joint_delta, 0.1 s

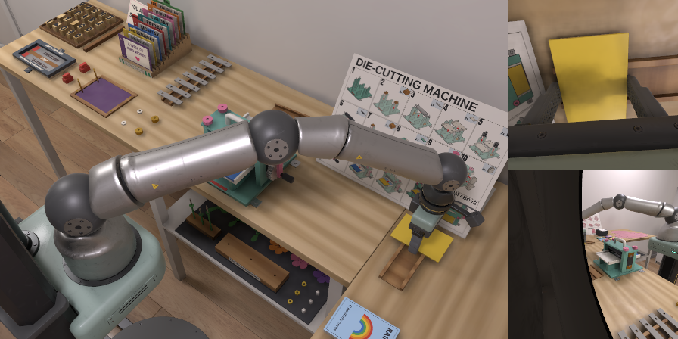R joints 38 72 -17 45 18 65 39, 549 -497 21, 0 0 -100, -100 0 0, 79. Torso joints 529. Camera -168 -634 981, 50 45 -74, 63 -78 -5

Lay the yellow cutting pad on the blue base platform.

R499491499506499502500495
